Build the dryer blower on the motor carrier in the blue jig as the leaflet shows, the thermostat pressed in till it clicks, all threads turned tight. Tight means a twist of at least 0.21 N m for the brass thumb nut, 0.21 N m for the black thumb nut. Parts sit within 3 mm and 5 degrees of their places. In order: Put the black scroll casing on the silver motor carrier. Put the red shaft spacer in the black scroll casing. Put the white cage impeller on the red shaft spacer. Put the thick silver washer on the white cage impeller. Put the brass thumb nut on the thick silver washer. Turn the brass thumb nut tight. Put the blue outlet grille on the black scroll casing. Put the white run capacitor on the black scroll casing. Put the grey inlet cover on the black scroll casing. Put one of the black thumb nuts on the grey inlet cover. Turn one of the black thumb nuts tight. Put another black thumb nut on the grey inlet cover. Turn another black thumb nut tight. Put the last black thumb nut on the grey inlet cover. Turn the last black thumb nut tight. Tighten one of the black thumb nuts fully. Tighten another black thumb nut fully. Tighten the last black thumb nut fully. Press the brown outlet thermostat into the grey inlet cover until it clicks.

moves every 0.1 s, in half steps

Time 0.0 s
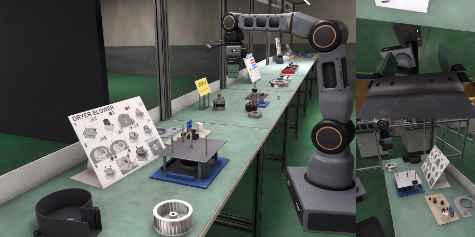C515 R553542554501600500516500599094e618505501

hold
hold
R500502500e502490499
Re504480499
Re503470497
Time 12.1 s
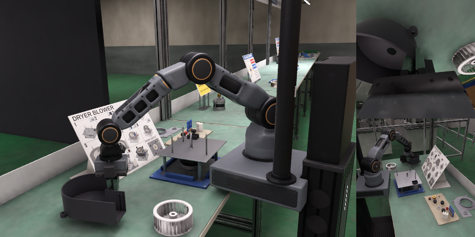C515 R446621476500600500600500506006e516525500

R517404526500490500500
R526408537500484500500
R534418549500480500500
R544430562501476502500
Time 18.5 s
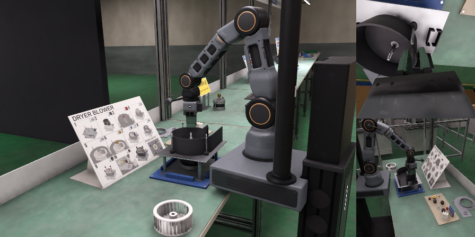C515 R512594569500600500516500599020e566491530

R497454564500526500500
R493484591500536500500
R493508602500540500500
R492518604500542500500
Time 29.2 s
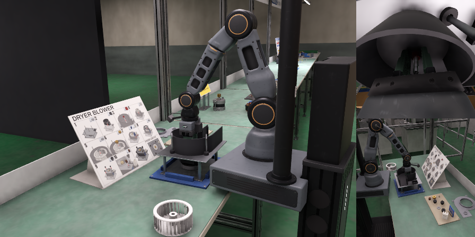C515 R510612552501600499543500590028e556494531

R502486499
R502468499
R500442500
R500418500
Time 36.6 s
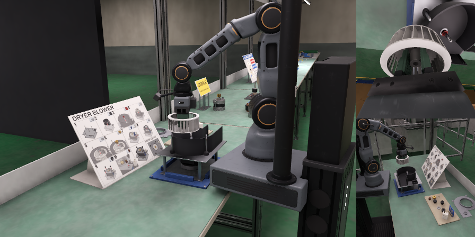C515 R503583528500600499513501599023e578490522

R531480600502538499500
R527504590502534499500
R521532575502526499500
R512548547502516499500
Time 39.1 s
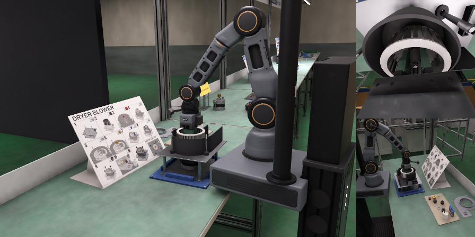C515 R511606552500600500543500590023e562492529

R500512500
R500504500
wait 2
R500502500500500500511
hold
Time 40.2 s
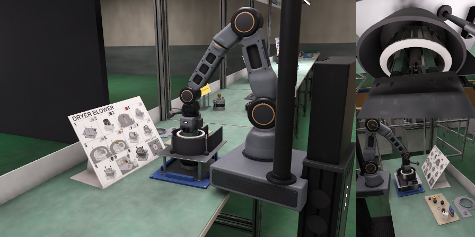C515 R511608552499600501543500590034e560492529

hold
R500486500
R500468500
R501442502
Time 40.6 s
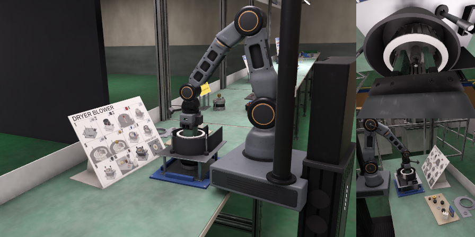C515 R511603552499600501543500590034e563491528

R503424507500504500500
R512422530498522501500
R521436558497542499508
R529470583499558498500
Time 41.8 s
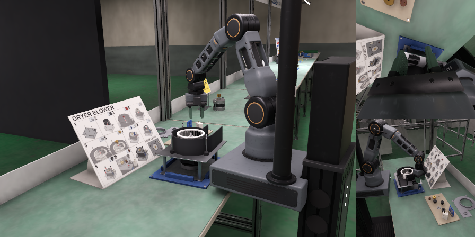C515 R519596605500600500600500502042e559496546

R496522609500550500500
R495524607500550500500
R495526607502548499500
R496528609502548499500
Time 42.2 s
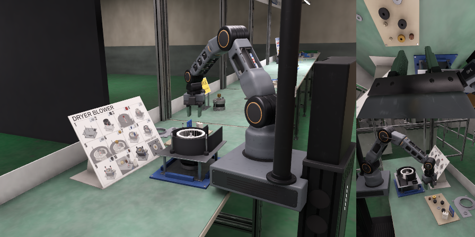C515 R518601628500600500594500466042e554506563

R495532605500548500500
R495548595501544502500
R498564581503538501500
R498576559502526499500
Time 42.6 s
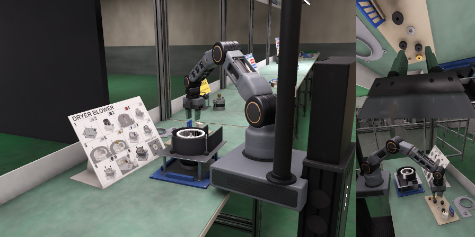C515 R517612647500600500580500440042e550520578

R498582538502516499500
R499574520503510501500
R501558508
R501536502
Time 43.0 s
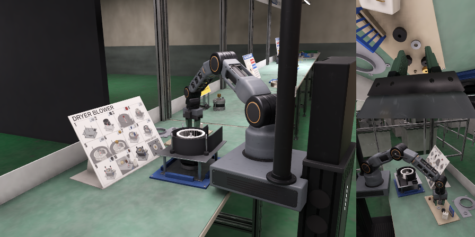C515 R517626651500600500576500435042e548531584

R500518500500500500500
hold
hold
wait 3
R499514498
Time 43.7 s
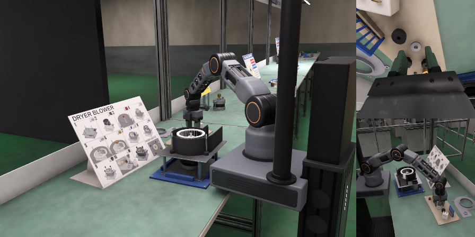C515 R517627651500600500576500435042e548532585

R497528499
R498536501
R500536500
R502526499
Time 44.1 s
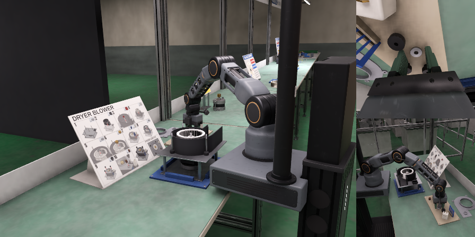C515 R517634651500600500576500435042e547536587

R500514500
hold
hold
R500500500499500498460
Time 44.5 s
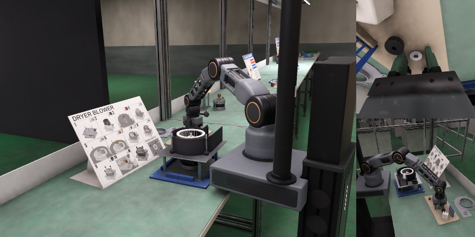C515 R517636651500600500576500435042e546537587

R500500500499500498460
R500500500500500500460
R500500500500500500462
hold
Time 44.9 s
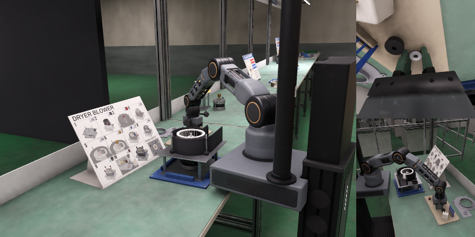C515 R517636651501600500576500435027e546538587

hold
hold
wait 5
R500488500
R499470498
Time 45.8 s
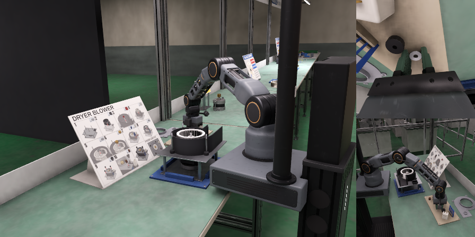C515 R517634651501600500576499435026e546537587

R501444497
R500424494
R499414477500494500500
R498414456500490500500
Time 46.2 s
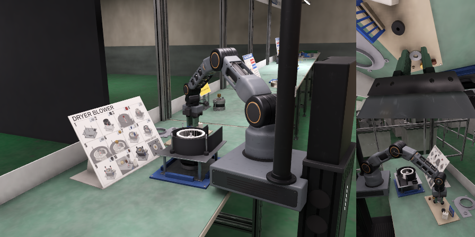C515 R516618647500600501578500437026e548527582

R496428431500484500500
R496448413498480501500
R494460403498478501500
R495466401497478499500
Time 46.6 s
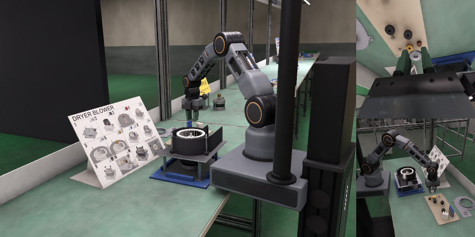C515 R515606629500600501586501449026e551511569

R494466399499478498500
R493466402500478500500
R493466402498476501500
R494466399497476499500
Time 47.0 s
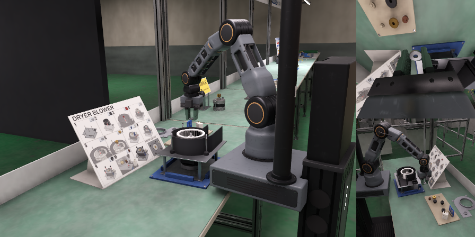C515 R514599607500600501594500465026e555500553

R494466399499478498500
R494466399500478500500
R495466401498476501500
R493466402498476501500
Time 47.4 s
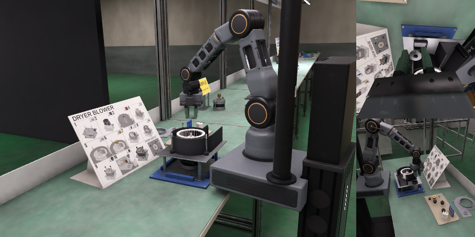C515 R513592588500600501598500479026e562493538

R493466402498478501500
R495466401497478499500
R494466399499476498500
R493474402500478500500
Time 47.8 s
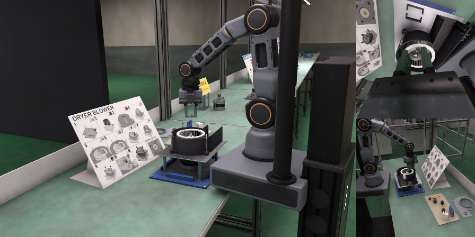C515 R512584564500600501600500498026e572490526

R495500412498480501500
R496530431498484501500
R495544459497490499500
R497544482
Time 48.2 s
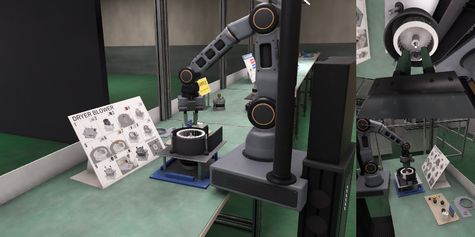C515 R511590552500600501600500508026e574490523

R499530496
R500514500
R500504500
hold
hold
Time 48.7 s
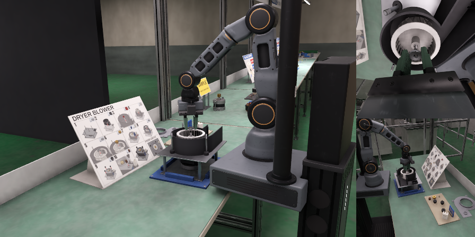C515 R511593552500600500600500508026e572490524

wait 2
R501508502
R501516502
R501520502
R500518500
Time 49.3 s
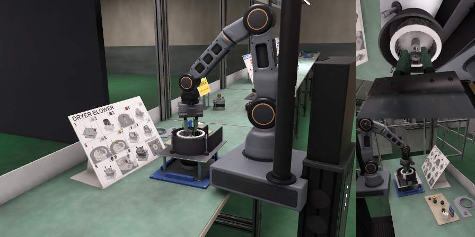C515 R511596552500600500600500508026e570490525

R500518500
R500516500
R500516500
R500516500
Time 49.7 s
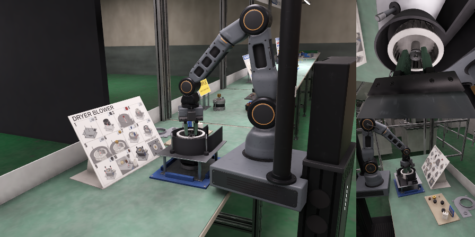C515 R511600552500600500600500508026e567491526

R500514500
R500508500
R500504500
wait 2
R500502500500500500511
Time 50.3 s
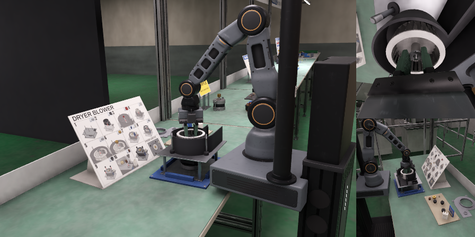C515 R511601552500600500600500508026e565491527

hold
hold
hold
hold
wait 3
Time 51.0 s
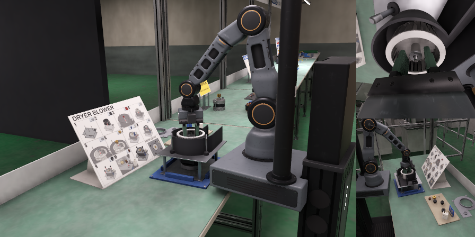C515 R511602552500600500600500508037e565491527

R500488500
R501474502
R501450504500498500500
R503432512500494500507
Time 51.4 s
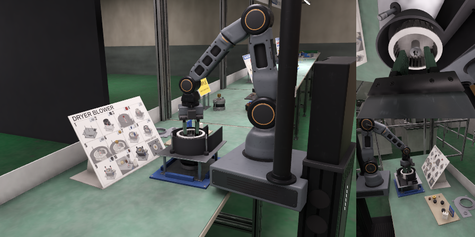C515 R511596552500600500600500509037e570490525

R509438539500480500500
R515458569500466500500
R514486589500454500500
R511506599502446499500
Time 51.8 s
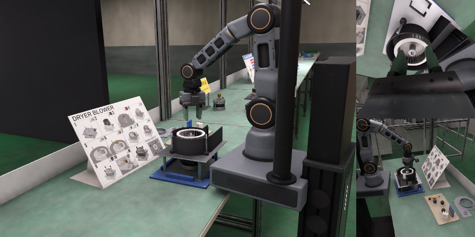C515 R513586565499600500595501531044e573490525

R500516603502440499500
R489518603502434499500
R482518600502432499500
R479518599502430499500
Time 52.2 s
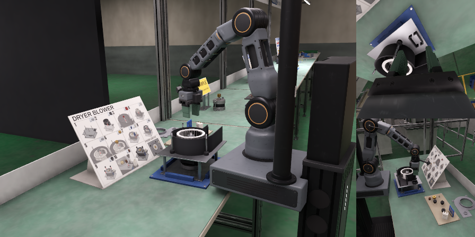C515 R512589587499600499570501571044e562493536

R477520599502428499500
R475522600502428499500
R476530596502432499500
R478542591502434499500
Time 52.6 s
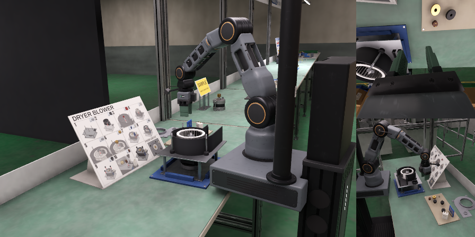C515 R507593605500600499531501595044e553500552

R480554581502442499500
R482564569502452499500
R486574551503462501500
R489580539501472502500
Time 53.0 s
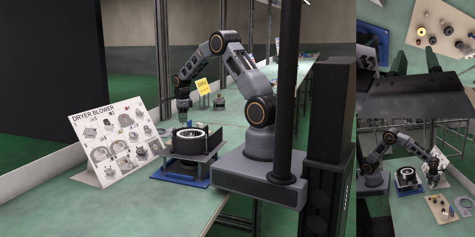C515 R503607622500600499489501599044e545511565

R494582524500482500500
R497580514502490499500
R498566507503494501500
R499548503
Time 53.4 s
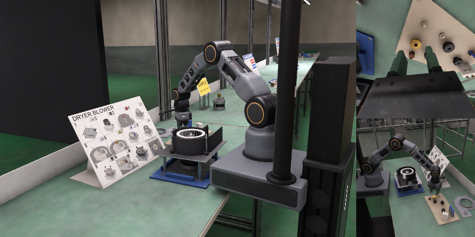C515 R502622626501600499480501598044e541520572

R500530500
R500514500
R500504500
hold
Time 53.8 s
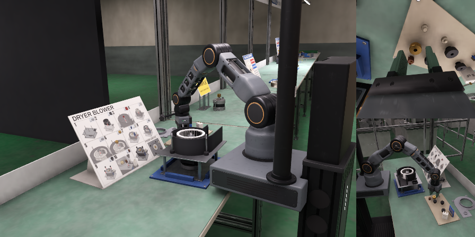C515 R502627626500600500479500598044e540522573

hold
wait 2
R499510498
R499522498
R499530498499500498500
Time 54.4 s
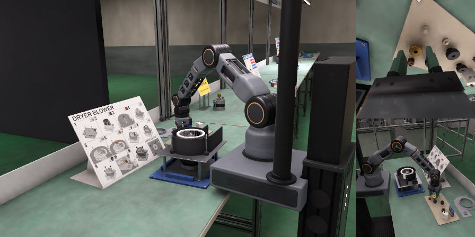C515 R502629626500600500479500598044e540523574

R498530501
R498522501
R500512500
hold
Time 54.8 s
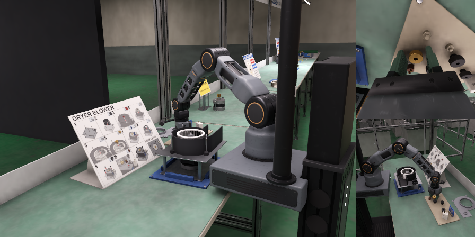C515 R502634626501600500479501598044e538526575

hold
R500500500500500500460
R500500500500500500460
R500500500500500500460
R500500500500500500460
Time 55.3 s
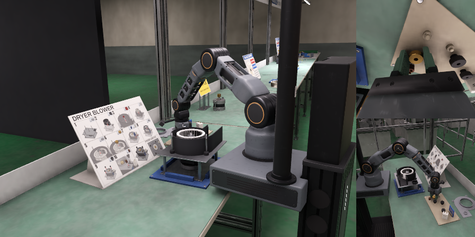C515 R502635626501600500479501598030e538526576

R500500500500500500466
hold
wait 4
R500486500
R500468500
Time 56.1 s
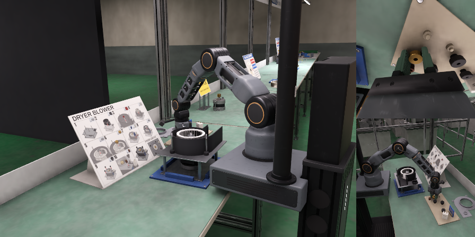C515 R502634626501600499479501598029e538526575

R500442500
R500418496500498500500
R503400486500488500500
R505396474500478500500
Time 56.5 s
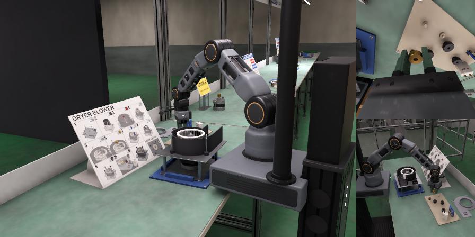C515 R502620625500600500477500597029e542516569

R505402459498466501500
R506410444498452501500
R509422425499438498500
R511434414499426498500
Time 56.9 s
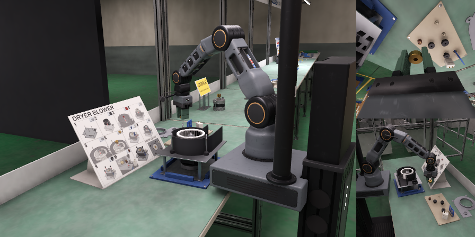C515 R504598613500600500444500583029e549504556

R511450408500418500500
R512462401500414500500
R514468393499410498500
R514472393499408498500
